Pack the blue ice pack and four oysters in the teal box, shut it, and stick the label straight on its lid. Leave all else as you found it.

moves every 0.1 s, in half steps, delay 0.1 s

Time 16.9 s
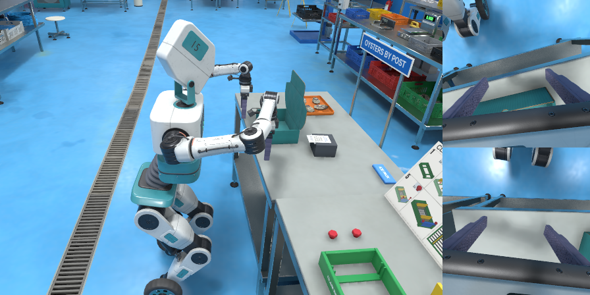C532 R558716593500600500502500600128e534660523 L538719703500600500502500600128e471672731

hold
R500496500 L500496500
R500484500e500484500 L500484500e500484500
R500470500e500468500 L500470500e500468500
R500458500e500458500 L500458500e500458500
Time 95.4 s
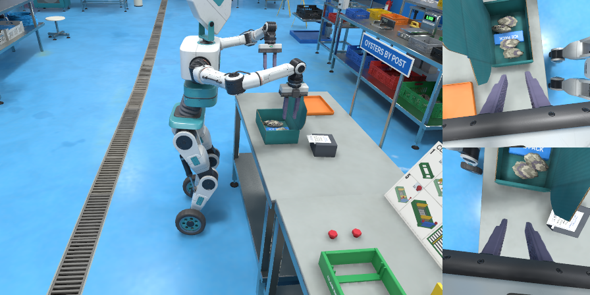C532 R590692634499600505599500512040e520639609 L576674739504595469401500488040e551642823

E367508
E360509
E367508
E387507
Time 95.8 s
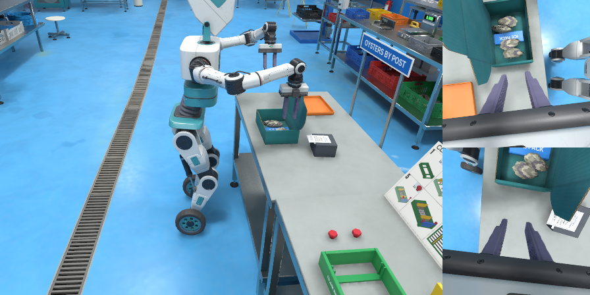C532 R590692634499600505599500512040e520639609 L576674739504595469401500488040e551642824

E417505
hold
hold
hold
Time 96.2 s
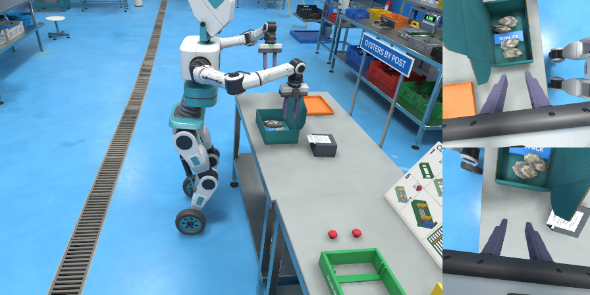C532 R590692634499600505599500512040e520639609 L576674739504595469401500488040e551642824

hold
hold
hold
hold
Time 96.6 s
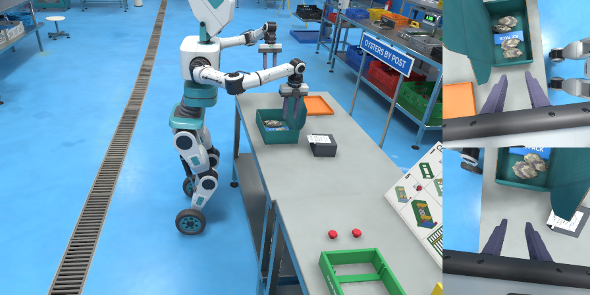C532 R590692634499600505599500512040e520639609 L576674739504595469401500488040e551642824

hold
R529492502 L518512515
R559484504500502500500 L537526531501498502500
R581480513500504500500 L552540545501496504500
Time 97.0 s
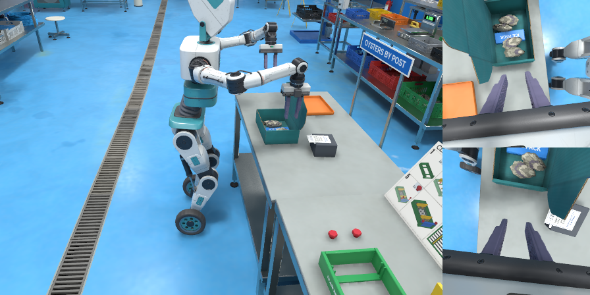C532 R596690635499600506599500511040e525638613 L580677742504595470401500487040e550644825

R593476517 L561548550503496503500
R584474521 L573552542503500501500
R564478524 L584554531499504498500
R538486516 L574546518499506496500
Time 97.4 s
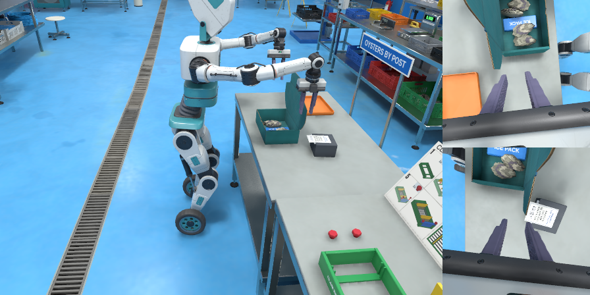C532 R612686639499600506599501510040e538635627 L593686751502596471401498487040e550648827

R515494505 L557532505499506496500
L533518499499504496500
hold
hold
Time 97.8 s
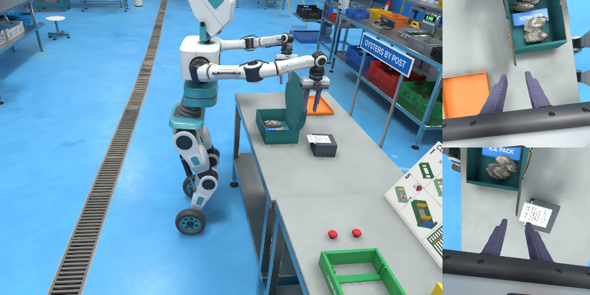C532 R615684640499600506599500510040e542633634 L604693752502595470400500490040e551651823

hold
L502500499
hold
R501502502
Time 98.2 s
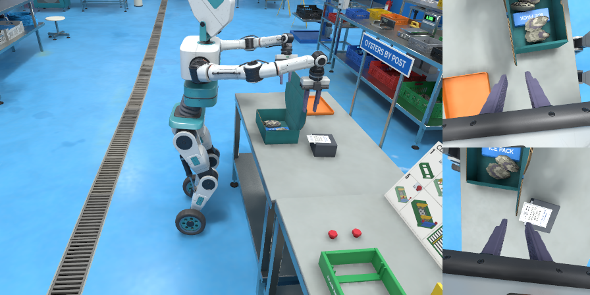C532 R615684640500600506599500510040e542633634 L604693752503595470400500490040e551651823

R500516513 L503514484
R500536530498500501500 L507534466
R500546536 L510544458
R498544537500502500460 L507544459499500498460
